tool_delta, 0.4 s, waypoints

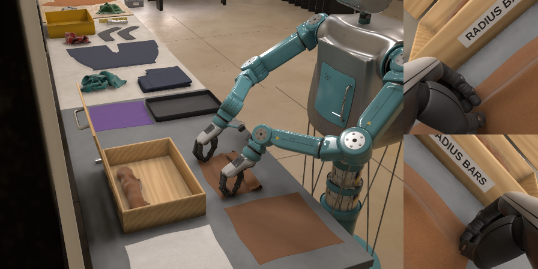R 16 873 1389, -2 100 -1, -92 -2 -40, 0, tips 16 44 120, 20 55 123, 4 58 123. L 99 873 1185, -1 100 0, 90 1 44, 10, tips 16 -36 123, 21 -59 124, 4 -61 124. Base. Camera 1736, 0 48 87, 100 0 0

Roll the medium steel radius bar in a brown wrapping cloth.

R501500500500500500501t500495502i500500501m500500501 L500500502500500500490t501489497i499507498m500504500 B500500500
